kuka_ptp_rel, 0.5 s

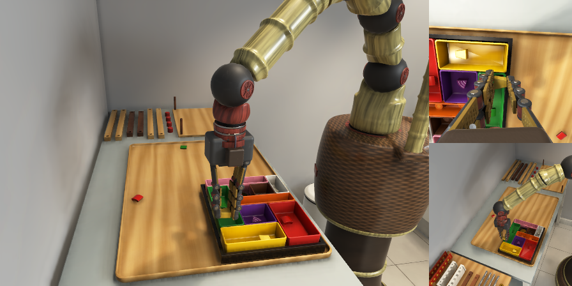R joints -50 34 24 67 -1 54 -64, 483 542 955, 1 -1 -100, 91 42 1, 23. Torso joints 247. Base. Camera 422 1164 1379, 13 -91 -39, -99 -15 3

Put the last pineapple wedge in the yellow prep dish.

PTP_REL {A1 -2.84, A2 -0.08, A3 0.81, A4 0.72, A5 0.25, A6 -1.71, A7 6.99}
GRIP(20.7)
